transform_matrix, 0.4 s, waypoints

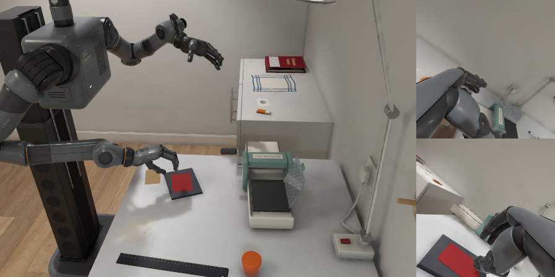R 386 -157 838, 53 20 -82, 77 28 57, 32, tips 16 22 124, 26 70 125, 6 71 125, -15 71 121. L 494 123 1123, 34 -88 -34, -89 -41 17, 96, tips 17 13 122, 29 -106 124, 6 -107 125, -18 -107 121. Camera 642 -1145 1574, -10 84 -53, 99 10 -2
right matrix: -0.342 0.774 0.533 0.386 0.940 0.278 0.199 -0.157 0.006 0.569 -0.822 0.838; gripper: 0.032; thumb: 0.016 0.022 0.124; index: 0.026 0.070 0.125; middle: 0.006 0.071 0.125; ring: -0.015 0.071 0.121
left matrix: 0.294 -0.895 0.336 0.494 -0.247 -0.411 -0.878 0.123 0.923 0.175 -0.341 1.123; gripper: 0.096; thumb: 0.017 0.013 0.122; index: 0.029 -0.106 0.124; middle: 0.006 -0.107 0.125; ring: -0.018 -0.107 0.121

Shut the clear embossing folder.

right matrix: -0.255 0.810 0.528 0.521 0.967 0.205 0.151 -0.193 0.014 0.549 -0.836 0.888; thumb: 0.017 0.022 0.124; index: 0.025 0.071 0.125
left matrix: 0.294 -0.895 0.336 0.494 -0.247 -0.411 -0.877 0.123 0.923 0.175 -0.342 1.122
